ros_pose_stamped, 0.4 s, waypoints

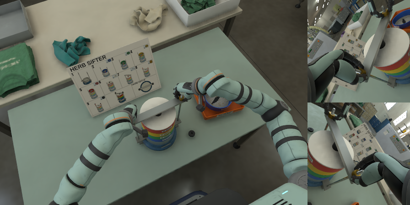R 534 -108 295, 0 1 -100, 87 50 1, 15, tips 12 27 104, 18 55 105, 3 54 105. L 536 105 296, 0 0 -100, -86 50 0, 15, tips 13 -24 105, 18 -51 105, 3 -52 105. Base. Camera 194 154 1062, 43 -18 -89, -43 -90 -3
right_pose: {position: {x: 0.5341, y: -0.1078, z: 0.2952}, orientation: {x: -0.502, y: -0.865, z: -0.006, w: 0.001}}
right_gripper: {position: 0.0149}
right_thumb: {thumb_x: 0.0123, thumb_y: 0.0271, thumb_z: 0.1041}
right_index: {index_x: 0.0181, index_y: 0.0547, index_z: 0.1050}
right_middle: {middle_x: 0.0028, middle_y: 0.0544, middle_z: 0.1049}
left_pose: {position: {x: 0.5356, y: 0.1052, z: 0.2956}, orientation: {x: -0.499, y: 0.867, z: -0.001, w: 0.002}}
left_gripper: {position: 0.0151}
left_thumb: {thumb_x: 0.0132, thumb_y: -0.0240, thumb_z: 0.1047}
left_index: {index_x: 0.0180, index_y: -0.0511, index_z: 0.1052}
left_middle: {middle_x: 0.0032, middle_y: -0.0524, middle_z: 0.1052}
base: {forward: 0.0000, left: 0.0000, turn_left: 0.000}

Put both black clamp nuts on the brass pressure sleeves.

right_pose: {position: {x: 0.5354, y: -0.1078, z: 0.2988}, orientation: {x: -0.502, y: -0.865, z: -0.005, w: 0.002}}
right_gripper: {position: 0.0314}
right_thumb: {thumb_x: 0.0128, thumb_y: 0.0147, thumb_z: 0.1039}
right_index: {index_x: 0.0181, index_y: 0.0661, index_z: 0.1048}
right_middle: {middle_x: 0.0028, middle_y: 0.0652, middle_z: 0.1047}
left_pose: {position: {x: 0.5359, y: 0.1053, z: 0.2997}, orientation: {x: -0.499, y: 0.867, z: -0.001, w: 0.001}}
left_gripper: {position: 0.0308}
left_thumb: {thumb_x: 0.0131, thumb_y: -0.0134, thumb_z: 0.1045}
left_index: {index_x: 0.0180, index_y: -0.0634, index_z: 0.1050}
left_middle: {middle_x: 0.0032, middle_y: -0.0636, middle_z: 0.1050}
base: {forward: -0.0001, left: 0.0001, turn_left: 0.000}
